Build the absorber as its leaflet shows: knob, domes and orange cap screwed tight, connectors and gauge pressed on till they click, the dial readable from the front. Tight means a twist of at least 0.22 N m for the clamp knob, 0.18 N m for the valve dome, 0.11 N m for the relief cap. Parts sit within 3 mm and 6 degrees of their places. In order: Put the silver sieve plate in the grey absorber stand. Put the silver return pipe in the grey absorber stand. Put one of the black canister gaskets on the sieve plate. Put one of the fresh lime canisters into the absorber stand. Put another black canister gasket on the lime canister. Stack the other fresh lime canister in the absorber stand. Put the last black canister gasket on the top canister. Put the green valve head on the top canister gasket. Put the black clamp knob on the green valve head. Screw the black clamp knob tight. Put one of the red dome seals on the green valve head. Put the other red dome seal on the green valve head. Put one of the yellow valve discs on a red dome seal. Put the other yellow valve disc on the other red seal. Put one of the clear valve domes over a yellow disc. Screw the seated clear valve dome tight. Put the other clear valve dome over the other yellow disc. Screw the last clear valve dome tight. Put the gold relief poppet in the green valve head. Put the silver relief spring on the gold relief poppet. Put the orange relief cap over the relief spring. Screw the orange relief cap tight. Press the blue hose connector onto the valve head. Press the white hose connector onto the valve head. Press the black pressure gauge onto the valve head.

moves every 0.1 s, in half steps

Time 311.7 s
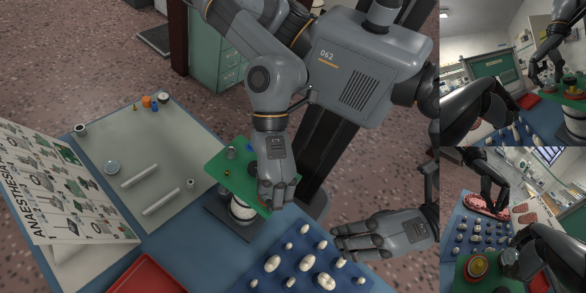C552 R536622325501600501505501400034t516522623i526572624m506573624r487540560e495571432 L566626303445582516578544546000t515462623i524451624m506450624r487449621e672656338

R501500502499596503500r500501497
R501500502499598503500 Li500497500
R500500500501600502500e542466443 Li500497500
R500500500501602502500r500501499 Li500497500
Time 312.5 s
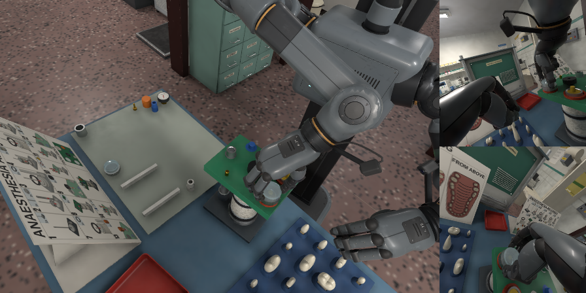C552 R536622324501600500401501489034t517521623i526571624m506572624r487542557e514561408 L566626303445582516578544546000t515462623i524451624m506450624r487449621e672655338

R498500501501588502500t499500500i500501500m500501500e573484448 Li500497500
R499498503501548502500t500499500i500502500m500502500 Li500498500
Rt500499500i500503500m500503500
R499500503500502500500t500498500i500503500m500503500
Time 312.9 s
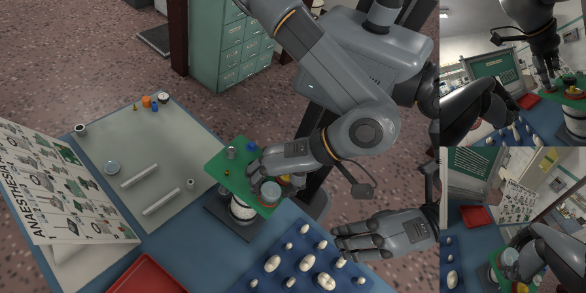C552 R536622324500600500402500519038t517519623i526574624m506574624r487542557e524559401 L566626303445582516578544546000t515462623i524451624m506450624r487449621e672656338

R498502501500490500500t500494500i501507500m500506500r500499503 Li500497500
R500502500500450500500t500493500r500499505 Li500497500
R500500500500416500500m500504500r500499505 Li500497500
R502498504499402498500t500498500r500499506 Li500497500
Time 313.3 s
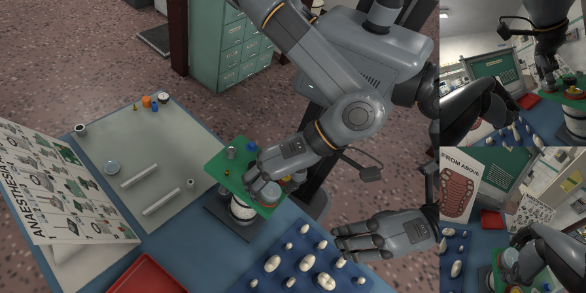C552 R536623324500600501403500477052t517512623i527580624m506580624r487541562e518559407 L566626303445582516577544546000t515462623i524451624m506450624r487449621e672656338

R500498504499400498500 Li500497500
R501500502499398498500r500500504 Li500497500
R503500501499398498500e440522575 Li500497500
R501498502497398499500 Li500497500
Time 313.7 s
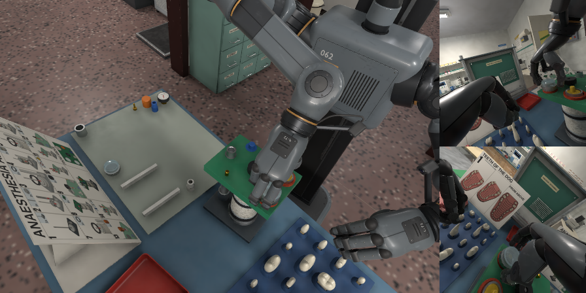C552 R536623325500600501437501422052t517513623i527580624m506581624r487540566e504562422 L566626303445582516578544546000t515462623i524451624m506450624r487449621e672656338

R501496502497400499500 Li500498500
R499498503499402498500
R498500501499404498500e476528529
R498498496499406498500 Li500497500
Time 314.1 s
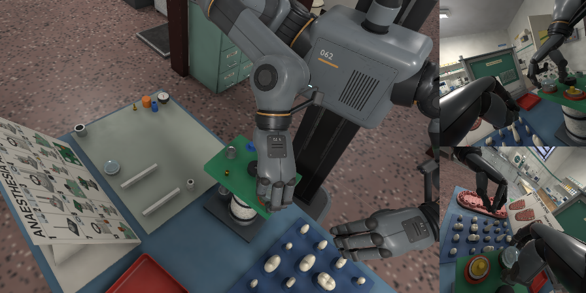C552 R536623325499600501515501401051t517513623i527580624m506581624r487541567e497569432 L566625303445582516578544546000t515462623i524451624m506450624r487449621e672656338

R498496496499408498500e477564489 Li500497500
R499498498498408496500 Li500497500
R496500500499406498500 Li500497500
R497498499499404498500 Li500497500
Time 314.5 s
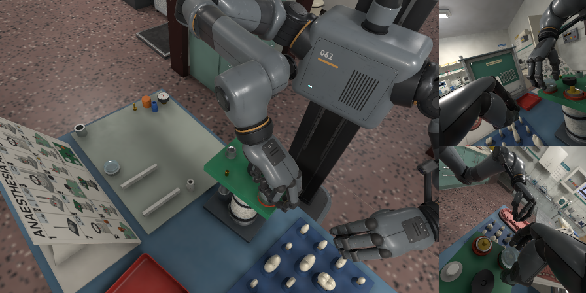C552 R535623325499600500575501434051t517513623i527580624m506581624r487541567e494581426 L566626303445582516578544546000t515462623i524451624m506450624r487449621e672656338

R502498499501402497500t500502500i500499500m500499500 Li500497500
R502500499502398499500t500505500i500495500m500495500 Li500497500
R501500497500402500500t500505500e550518410 Li500497500
R502500499502434499500t500505500i500495500m500495500 Li500498500
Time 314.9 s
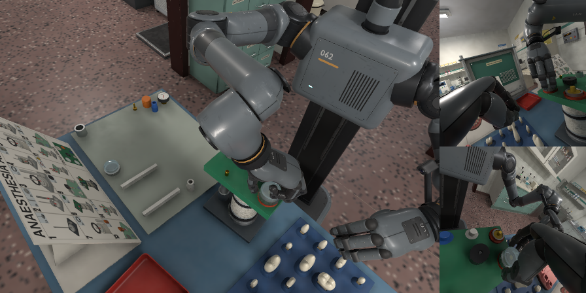C552 R535623325500600499600500493044t517516623i526577624m506577624r487541567e501589409 L566626303445582516578544546000t515462623i524451624m506450624r487449621e672656338

R501498502502472499500t500504500i500496500m500496500
R499498503t500504500i500496500m500496500
Ri500496500m500496500 Li500497500
R500500500500504500500t500504500i500496500m500501500 Li500497500
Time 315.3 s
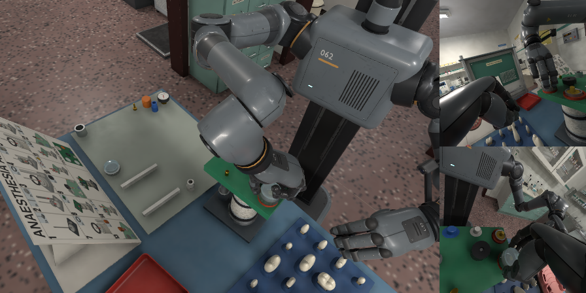C552 R535622325500600500600500505037t517520624i526573624m506573625r487541567e503589406 L566625303445582516578544546000t515462623i524451624m506450624r487449621e672656338

R500500500501536502500i500499500m500498500 Li500497500
R500500500501574502500t501508499i500498500m500496499r500500497e458486566 Li500497500
R499500503500594500500t501509498i500497499 Li500497500
R500500504497600499500t501509498i500496499r500500497 Li500497500
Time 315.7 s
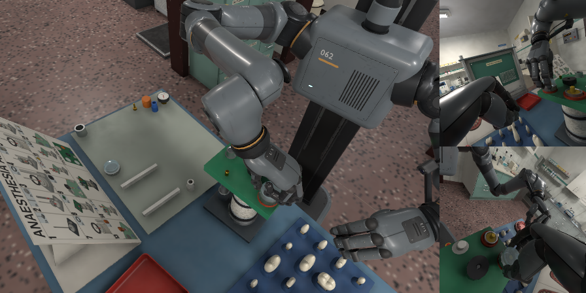C552 R535623325499600501587501452035t516522623i526573624m506573625r487541564e496587417 L566625303445582516578544546000t515462623i524451624m506450624r487449621e672655338

R501500502498598501500t501509498i500495499m500495498r500500497e477456577 Li500497500
R503500501500596500500t502510498i500494499m500494498r500500497 Li500497500
R503498501499594498500 Li500498500
R503498501499590498500r500500497
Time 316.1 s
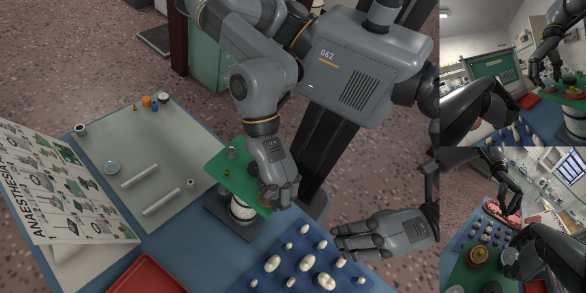C552 R536623325500600501542501409035t517522623i526573624m506573624r487541561e493577430 L566626303445582516578544546000t515462623i524451624m506450624r487449621e672655338

R503500501500592500500
R503500501499598503500e520460491 Li500497500
R503500501499600503500r500501498 Li500497500
R502500499501600502500 Li500497500
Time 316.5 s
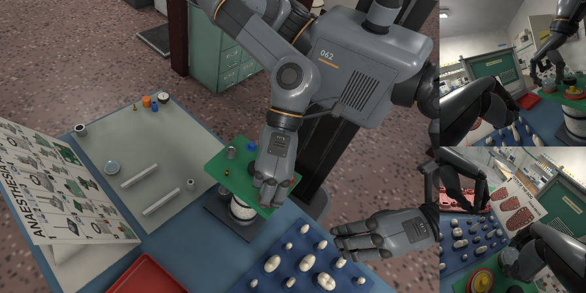C552 R536623325501600500463500407035t517522623i526573624m506573624r487541558e497569429 L566626303445582516578544546000t515462623i524451624m506450624r487449621e672656338

R500500500501600502500e543468437 Li500497500
R499500498501600502500r500501499 Li500497500
R499500498501600502500e560474425 Li500497500
R499500498502602504500 Li500497500
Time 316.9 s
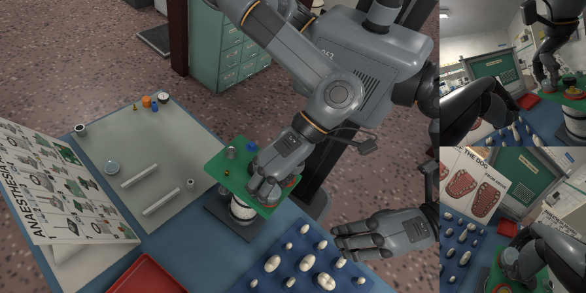C552 R536623325501600499410501457035t517522623i526573624m506572624r487542557e507564415 L566625303445582516577544546000t515462623i524451624m506450624r487449621e672655338

R497500499502602504500t500505500i500497500m500498500 Li500497500
R497500499503600501500t500501500i500501500m500501500e578484436 Li500497500
R498500501503574501500t500499500r500499500e576468460 Li500498500
R498500501501534502500i500503500m500502500e545474483
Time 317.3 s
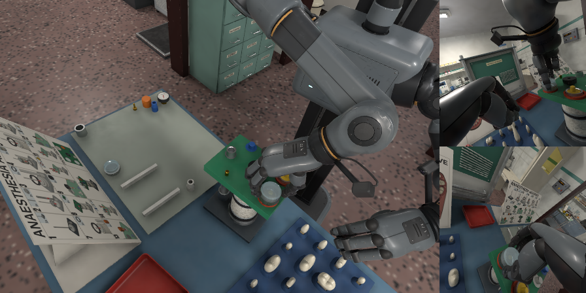C552 R536623324501600500401501515037t517520623i526573624m506573624r487542557e523560402 L566626303445582516578544546000t515462623i524451624m506450624r487449621e672656338

Rt501499500i500503500m500502500
R499500503500502500500t501498500i500503500m500503500 Li500497500
R498500501500480500500t500493500i500505500m500506500r500499504 Li500497500
R500500500500438500500t500493500r500499505e467488538 Li500497500
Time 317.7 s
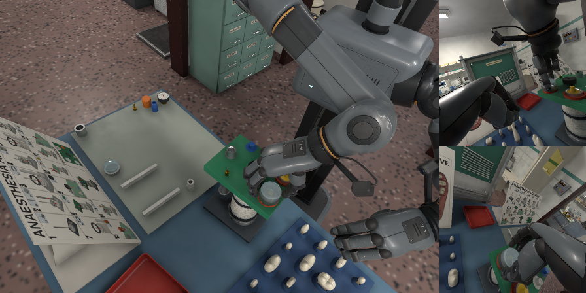C552 R536623324500600500401500514044t517517623i526577624m506577624r487541558e523558402 L566626303445582516578544546000t515462623i524451624m506450624r487449621e672655338

R501500502500410500500i500504500m500504500r500499506 Li500497500
R502498504500402500500t500498500r500500506 Li500497500
R502498504499402498500 Li500497500
R501500502499402498500t500501500r500500503 Li500497500
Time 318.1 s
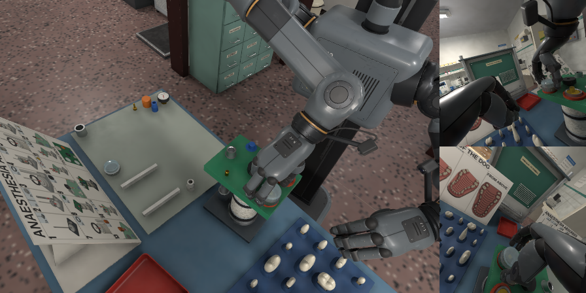C552 R536623325500600501421500439053t517512623i527581624m506581624r487540566e511558416 L566625303445582516578544546000t515462623i524451624m506450624r487449621e672656338

R501500502499400498500 Li500497500
R501500502499400498500 Li500497500
R499498503497400499500e458530557 Li500498500
R498498501497404499500
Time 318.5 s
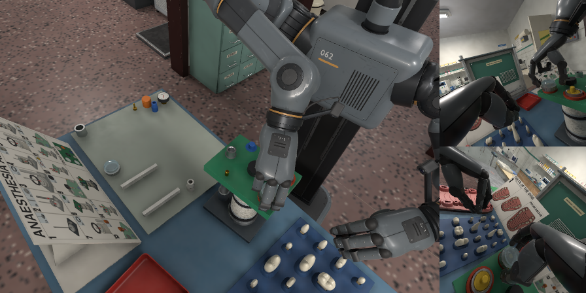C552 R536623325499600501483501401052t517513623i527581624m506581624r487540566e500565429 L566625303445582516578544546000t515462623i524451624m506450624r487449621e672656338

R500498500499406498500
R497500499499408498500 Li500497500
R496498497499410498500e479558488 Li500497500
R497498499499408498500 Li500497500
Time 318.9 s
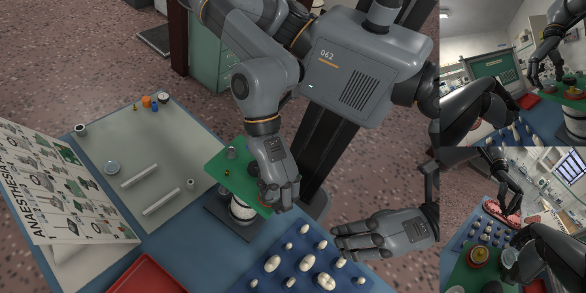C552 R536623325499600500549501413052t517513623i527581624m506581624r487540566e495573431 L566626303445582516577544546000t515462623i524451624m506450624r487449621e672656338

R498500501499406498500 Li500497500
R499500498499402498500 Li500497500
R501500497502402499500t499504500i500497500m500497500 Li500497500
R502500499502400499500t499505500i500495500m500495500e539530413 Li500497500
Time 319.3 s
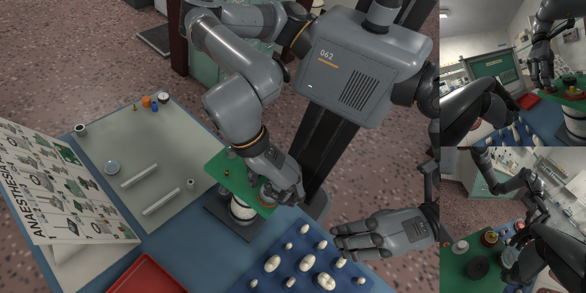C552 R535623325499600500595501468049t517514624i527580624m506579624r487540566e496585418 L566626303445582516578544546000t515462623i524451624m506450624r487449621e672656338

R500498500502408499500t500505500 Li500497500
R500498500502446499500t500504500i500495500m500496500 Li500497500
R503500501502482499500t500504500i500496500m500496500 Li500498500
R501498502500496500500t500504500i500496500m500496500
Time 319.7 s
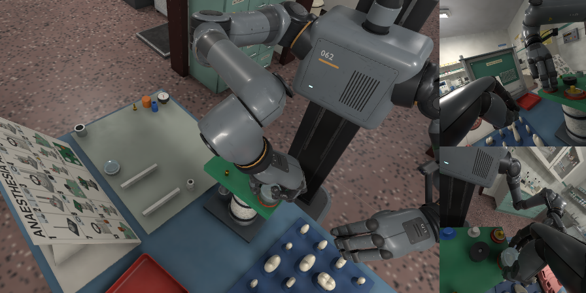C552 R536623325500600500600500501038t517519624i526574624m506574624r487540566e502588407 L566626303445582516578544546000t515462623i524451624m506450624r487449621e672656338

R499498503t500504500i500496500m500496500
Rt500499500i500501500m500501500 Li500497500
R500500500500510500500t501504500i500498500m500498500 Li500497500
R498500501500544500500t501509498i500496499m500496499r500500497 Li500497500
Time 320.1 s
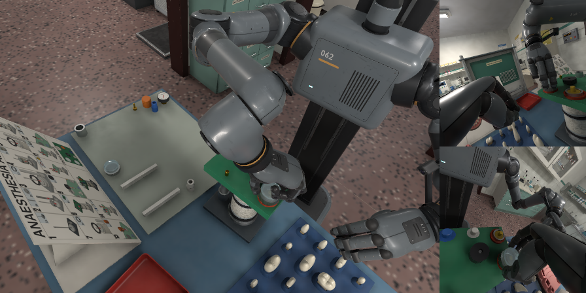C552 R536623325500600500600500494037t517520624i526573625m506573624r487540566e502588408 L566626303445582516577544546000t515462623i524451624m506450624r487449621e672656338

R499500503500578500500t501513497i500494499m500494498e460480570 Li500497500
R500500504500594500500r500500497 Li500497500
R502498504500596500500t501512498i499493499m500493498r500500497 Li500497500
R503498501500596500500t502511498i499492499r500500497e485450571 Li500497500
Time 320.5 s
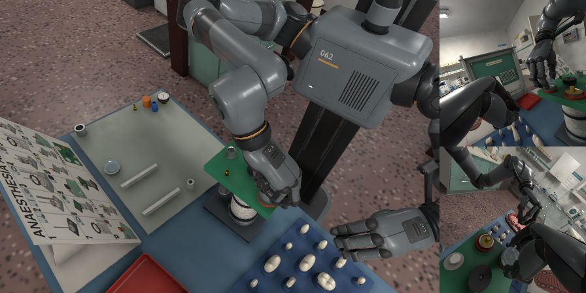C552 R535623325499600501573501432034t516522623i526573624m506572624r487540562e495583423 L566626303445582516578544546000t515462623i524451624m506450624r487449621e672656338

R503498501500596500500 Li500497500
R502500504498594501500t502512498r500500497 Li500497500
R502500504497592499500 Li500497500
R501500502500592500500 Li500498500
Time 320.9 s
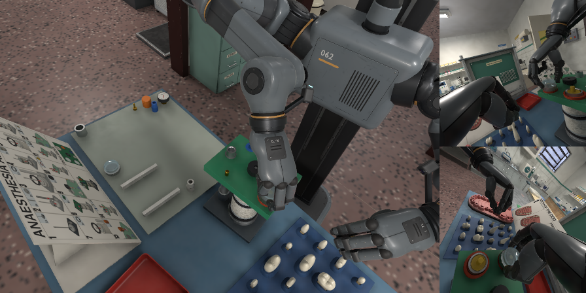C552 R536623325500600500512500401034t514522623i526572625m506573624r487540559e495572432 L566626303445582516578544546000t515462623i524451624m506450624r487449621e672656338

R500500500500588500500t504512498r500501498e522464485
R498500501498558501500
Li500497500
Rt506512498i500497499m500491498r500501499 Li500497500
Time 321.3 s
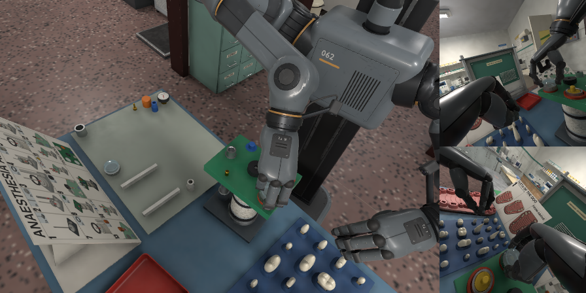C552 R537623324500600500480500402033t514522623i526570624m506574624r487541558e498567430 L567626303444582516577544546000t515462623i524451624m506450624r487449621e672656338

Li500497500
R493500503501504502500t504509498m500493498 L496500502i500497500
Rt501503500i500499500m500497500 Li500497500
Rt499499500i500500501m500501500r500499501 Li500497500
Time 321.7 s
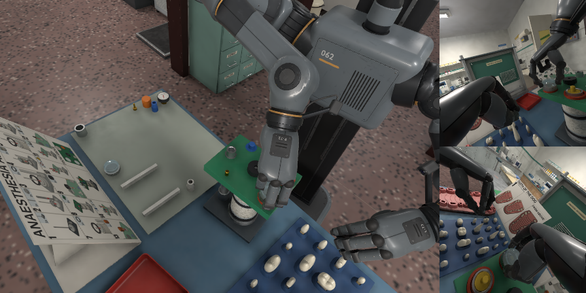C552 R537623325500600500479499402035t515522623i526571624m506575625r487542557e498567430 L566626303445582516577544546000t515462623i524451624m506450624r487449621e672656338

Rt499498500i500501500 L499498503i500497500
Rt499498500i500501500m500502500 Li500497500
Rt499497500i500501500 Li500497500
Rt500494500i501505500m500505500r500500501 Li500497500
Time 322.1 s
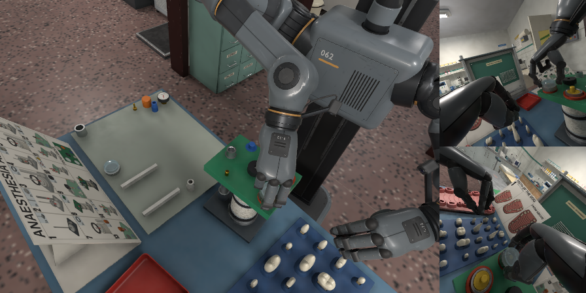C552 R536623325500600500479500402040t514519623i526574625m506577625r487541558e498567430 L566625303445582516578544546000t515462623i524451624m506450624r487449621e672656338

Rt501491500i501510499m500508499r500499505 Li500498500
Rt502493500i501511499m500505499r500499506
Ri501506500r500499506
Ri500501500r500500504 Li500497500
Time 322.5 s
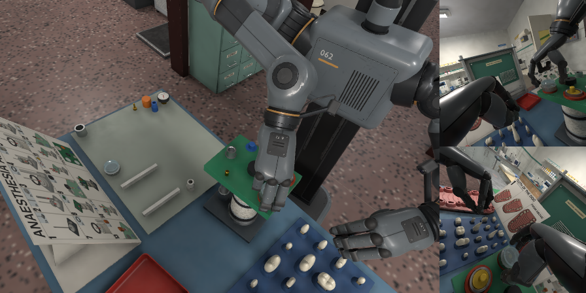C552 R536623325500600500478500402055t516512623i527584624m506583624r487540564e498567430 L566625303445582516578544546000t515462623i524451624m506450624r487449621e672656338

Rt501499500r500500503 Li500497500
R500496500 L500500500i500497500
R500486500 Li500497500
R498474501t500497500i500502500m500502500 Li500497500
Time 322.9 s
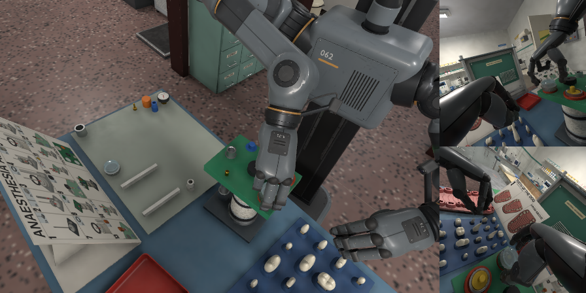C552 R536622325500600500478500402055t517511623i527583624m506583624r487540566e498566430 L566626303445582516578544546000t515462623i524451624m506450624r487449621e672656338

R487460506t500496500i500503500m500503500 Li500497500
R473454513 Li500497500
R442478527 Li500497500
R417508539e479514563 Li500497500
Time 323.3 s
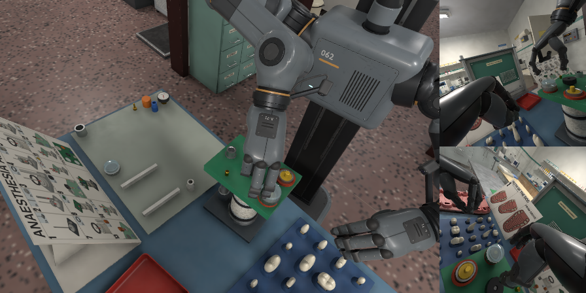C552 R527615329499600500478500402062t517508623i527586624m506585624r487540566e497565436 L567626303445582516577544546000t515462623i524451624m506450624r487449621e672656338

R404524545e480518569 Li500497500
R402524546e483520568 Li500498500
R406526544502502499500e488522563
R406526544e492520559
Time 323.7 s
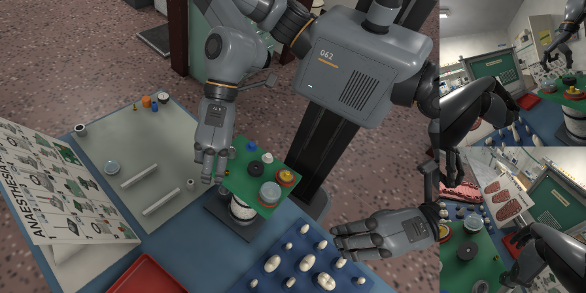C552 R508620338500600500478500403062t517507623i527586624m506586624r487540566e493570451 L566626303445582516578544546000t515462623i524451624m506450624r487449621e672656338

R406530544 Li500497500
R405532543 Li500497500
R407536542 Li500497500
R410540543 Li500497500
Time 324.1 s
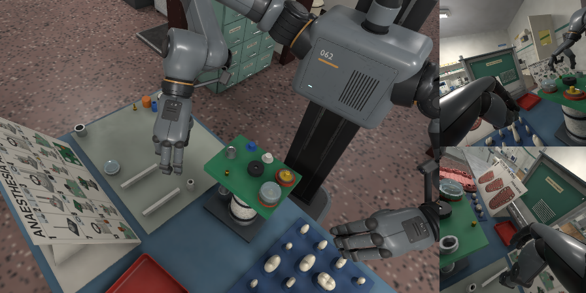C552 R485628349500600500477500403062t517507623i527586624m506586624r487540566e492575462 L566625303445582516578544546000t515462623i524451624m506450624r487449621e672656338

R411544542500502500500 Li500497500
R415548540e501512526 Li500497500
R415552540 Li500497500
R415554540 Li500497500
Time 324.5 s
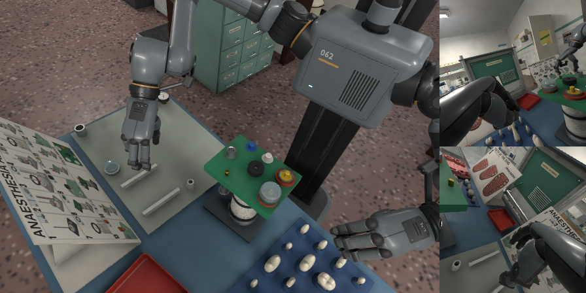C552 R466639358501600500477500403062t517507623i527586624m506586624r487540566e492578467 L566625303445582516578544546000t515462623i524451624m506450624r487449621e672655338

R417558539 Li500497500
R419558538 Li500497500
R419558538499502503500 Li500498500
R420556538
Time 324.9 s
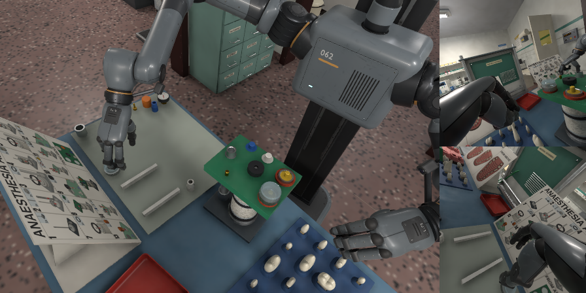C552 R450650365500600500476500403062t517507623i527586624m506586624r487540566e491583468 L566626303445582516578544546000t515462623i524451624m506450624r487449621e672656338

R422554537500502500500e493516486
R431548532 Li500497500
R450534521 Li500497500
R469522515 Li500497500
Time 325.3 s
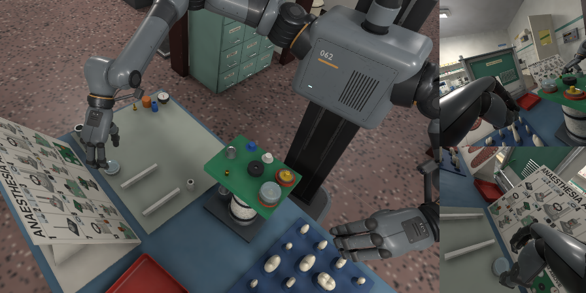C552 R435661372501600500476500403062t517507623i527586624m506586624r487540566e490587465 L566626303445582516578544546000t515462623i524451624m506450624r487449621e672656338

R487510506 Li500497500
Li500497500
R500498500 Li500497500
Li500497500
Li500497500
Li500497500
Li500497500
Li500497500
Li500498500
hold
R500502500
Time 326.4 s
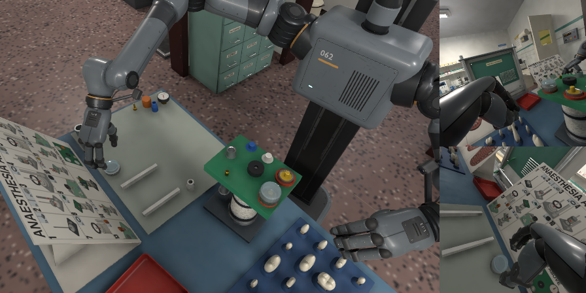C552 R434662373500600500476500403062t517507623i527586624m506586624r487540566e489588465 L566626303445582516578544546000t515462623i524451624m506450624r487449621e672656338

R500508500 Li500497500
R500518500 Li500497500
R500532500 Li500497500
R500542500 Li500497500
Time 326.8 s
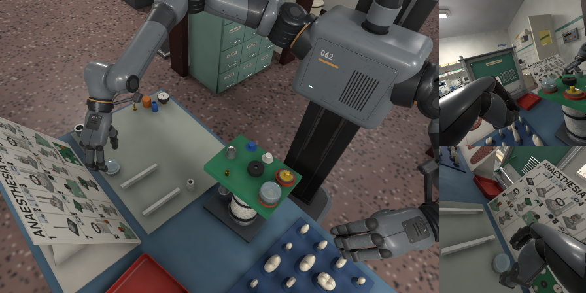C552 R434666373500600500476500403062t517507623i527586624m506586624r487540566e489589464 L566625303445582516578544546000t515462623i524451624m506450624r487449621e672656338

R500542500 Li500497500
R500538500 Li500497500
R500528500 Li500497500
R501520502 Li500497500
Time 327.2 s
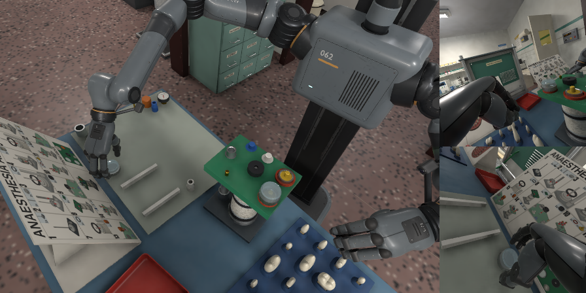C552 R434674373500600500476500403062t517507623i527586624m506586624r487540566e488592462 L566626303445582516578544546000t515462623i524451624m506450624r487449621e672656338

Li500497500
R500502500 Li500497500
Rt500504500i500496500m500497500 Li500497500
Rt500506500i499494500m500495500 Li500498500
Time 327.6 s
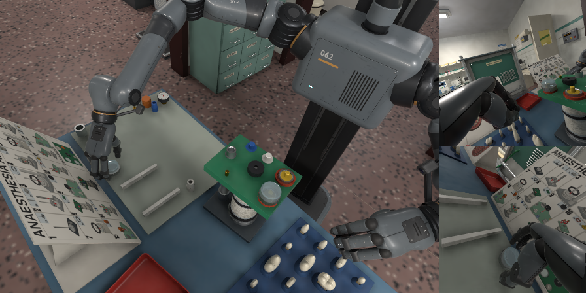C552 R434675373500600500476500403059t517509623i527584624m506584624r487540566e488593462 L566626303445582516578544546000t515462623i524451624m506450624r487449621e672656338

Rt500506500
Rt500505500i499495500m500495500
Rt500504500i500495500m500495500 Li500497500
Rt500504500i500495500 Li500497500
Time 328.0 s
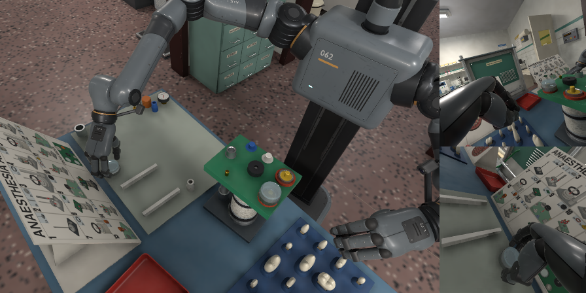C552 R434675373500600500476500403046t517515623i526577624m506578624r487540566e488593462 L566626303445582516578544546000t515462623i524451624m506450624r487449621e672656338

Rt500504500i500496500m500496500 Li500497500
Rt500504500i500496500m500496500 Li500497500
Rt500504500i500496500m500496500 Li500497500
Rt500504500i500496500m500496500 Li500497500
Rt500504500i500496500m500496500 Li500497500
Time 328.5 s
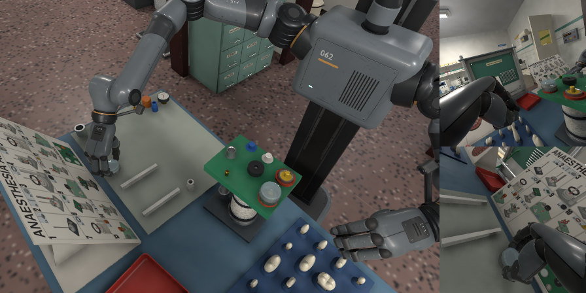C552 R434675373500600500476500403037t517519624i526572624m506573624r487540566e488593462 L566626303445582516578544546000t515462623i524451624m506450624r487449621e672656338

Rt501500500i500501500m500501500 Li500497500
Rt500506499i500498500m500498500r500500499 Li500497500
Rt501512498i500496499m500496499r500500497 Li500497500
R500498500t501516497i499493499m500493498 Li500497500
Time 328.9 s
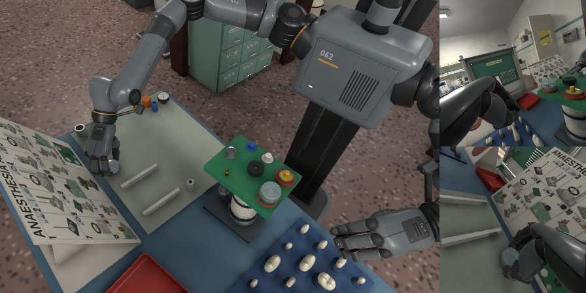C552 R434675373500600500476500403035t517521623i526572624m506573625r487540565e488593462 L566626303445582516578544546000t515462623i524451624m506450624r487449621e672656338

R500492500t501514497r500500497 Li500498500
R500482500t501515497i499491498m500491497r500500497
R500466500t501514497r500500497
R502458499r500500497e505476506 Li500497500
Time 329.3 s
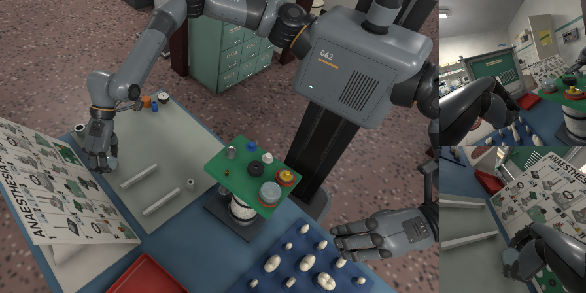C552 R434670373500600500476500403034t517522623i526571624m506572624r487540561e488592463 L566626303445582516578544546000t515462623i524451624m506450624r487449621e672656338

R502462499m500492498r500500497e504480505 Li500497500
R500472500 Li500497500
R500486500 Li500497500
R500496500r500501498 Li500497500
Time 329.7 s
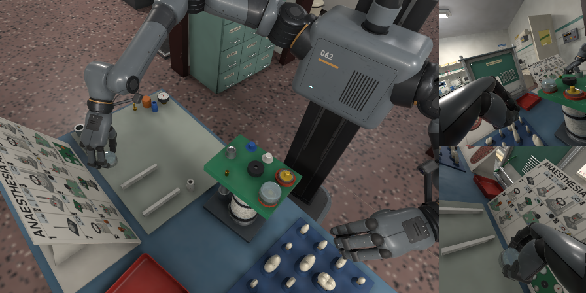C552 R434665373500600500476500403034t517522623i526571624m506572624r487540558e489589464 L566626303445582516578544546000t515462623i524451624m506450624r487449621e672656338

Li500497500
Li500497500
Rr500502499 Li500497500
Li500497500
R502498499 Li500497500
R510492498 Li500497500
R522484494 Li500497500
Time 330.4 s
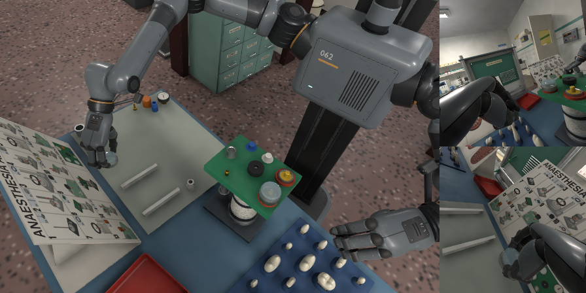C552 R435664373500600500476500403034t517522623i526571624m506572624r486543556e489588464 L566626303445582516578544546000t515462623i524451624m506450624r487449621e672656338

R542472487500498500500 Li500498500
R561458480500496500500
R575448476500494500500
R581444475500494500500 Li500497500
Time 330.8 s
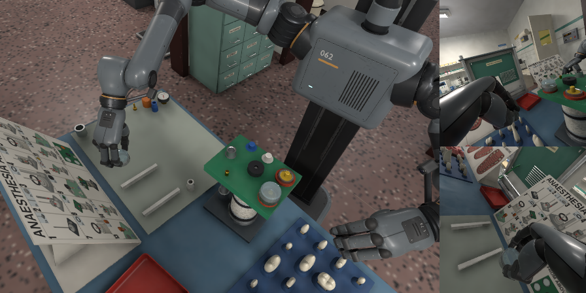C552 R447656369500600500478500402034t517522623i526571624m506572624r486543556e491584468 L566626303445582516578544546000t515462623i524451624m506450624r487449621e672656338

R585444473 Li500497500
R583444474499496498500 Li500497500
R583444474499494498500e508478507 Li500497500
R585444473500494500500e507478501 Li500497500
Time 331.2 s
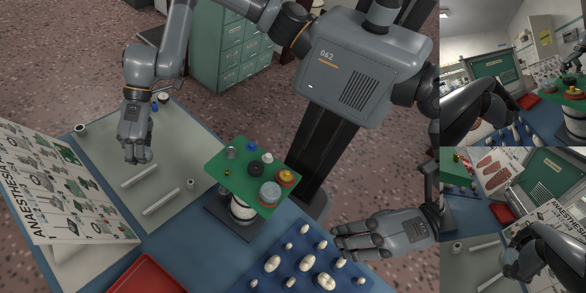C552 R465644363500600500482500402034t517522623i526571624m506572624r486543556e493580472 L566625303445582516578544546000t515462623i524451624m506450624r487449621e672656338

R585444473500494500500e505482497 Li500497500
R584446476502494499500e504484494 Li500497500
R583444474 Li500497500
R584444471499496498500 Li500497500
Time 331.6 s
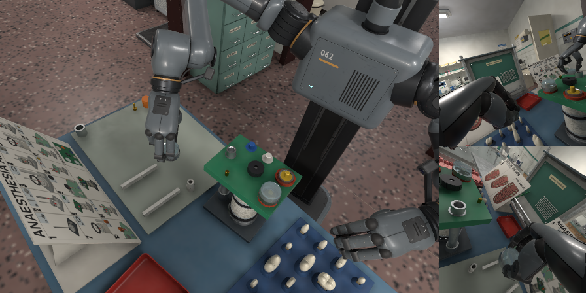C552 R484632357499600500485500401034t517522623i526571624m506572624r486543556e494576471 L566625303445582516578544546000t515462623i524451624m506450624r487449621e672656338

R583444474499494498500 Li500497500
R583444474500494500500 Li500497500
R585448473502494499500 Li500497500
R588454472502494499500e503474463 Li500498500
